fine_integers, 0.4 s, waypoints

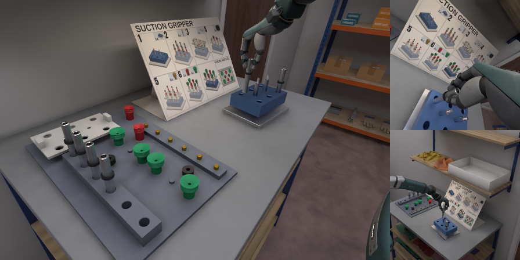R 577 -100 172, 0 1 -100, 97 -23 0, 8, tips 15 35 125, 24 57 125, 7 58 125. Base. Camera 224 507 365, 57 -62 -54, -71 -70 5
57688,-10032,17245,-24566,-19471,-49,772,1537,3516,12459,2369,5746,12531,664,5830,12525,0,0,0

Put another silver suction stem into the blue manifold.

58698,-19607,17494,-26059,-17613,-18,0,1636,4615,12143,2255,5253,12358,635,5260,12265,1,0,0
